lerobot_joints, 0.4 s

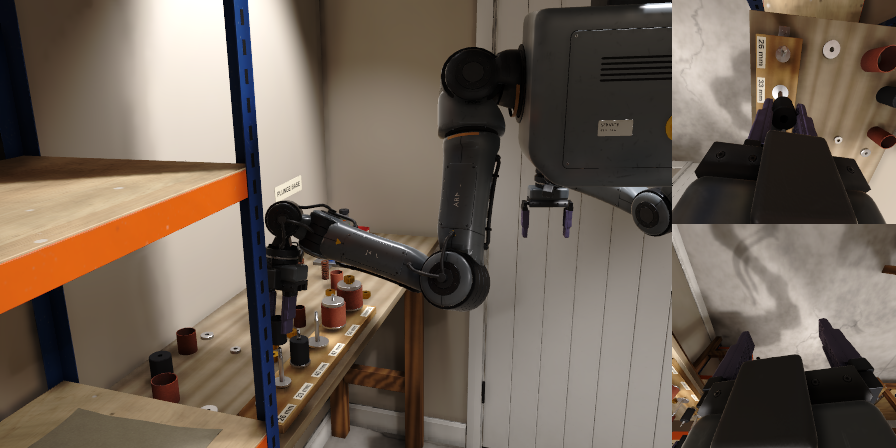R joints 30 -12 -31 74 21 -106 12, 534 8 180, 0 0 -100, 0 -100 0, 94. L joints -27 0 66 116 34 -109 64, -6 607 153, -22 8 -97, 33 94 0, 32. Torso joints 613. Base. Camera -1079 329 668, 95 14 -27, 13 -99 -4
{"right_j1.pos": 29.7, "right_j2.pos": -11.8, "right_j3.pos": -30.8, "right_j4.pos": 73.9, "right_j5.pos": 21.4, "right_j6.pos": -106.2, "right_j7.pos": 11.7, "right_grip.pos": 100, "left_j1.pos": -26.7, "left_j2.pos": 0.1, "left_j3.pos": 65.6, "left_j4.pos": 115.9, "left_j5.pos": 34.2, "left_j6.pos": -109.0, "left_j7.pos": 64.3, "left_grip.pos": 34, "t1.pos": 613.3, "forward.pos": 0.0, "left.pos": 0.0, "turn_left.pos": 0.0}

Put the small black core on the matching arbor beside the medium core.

{"right_j1.pos": 29.7, "right_j2.pos": -11.8, "right_j3.pos": -30.9, "right_j4.pos": 73.9, "right_j5.pos": 21.4, "right_j6.pos": -106.2, "right_j7.pos": 11.7, "right_grip.pos": 100, "left_j1.pos": -27.2, "left_j2.pos": -0.5, "left_j3.pos": 65.4, "left_j4.pos": 115.9, "left_j5.pos": 34.3, "left_j6.pos": -108.5, "left_j7.pos": 64.8, "left_grip.pos": 24, "t1.pos": 613.3, "forward.pos": 0.1, "left.pos": -0.2, "turn_left.pos": 0.0}
